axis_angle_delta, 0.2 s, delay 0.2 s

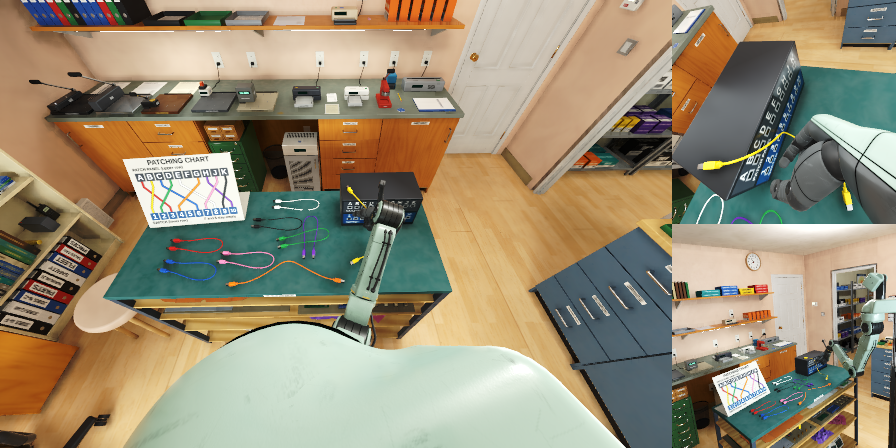R 529 -408 1009, 78 27 -56, -21 -74 -64, 10, tips 19 36 148, 21 77 151, 8 52 89, -13 48 80. Base. Head -31 52. Camera 95 -39 1676, 53 -32 -79, -51 -86 0

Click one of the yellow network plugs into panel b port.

position: 1.1 -0.3 3.3; rotation: -0.90 0.22 0.37 17.2; gripper: 1.0; thumb: 0.0 -0.1 0.0; index: 0.1 0.1 0.0; middle: 0.0 0.0 0.0; ring: 0.0 0.0 0.0
base: 0.0 0.0 0.0
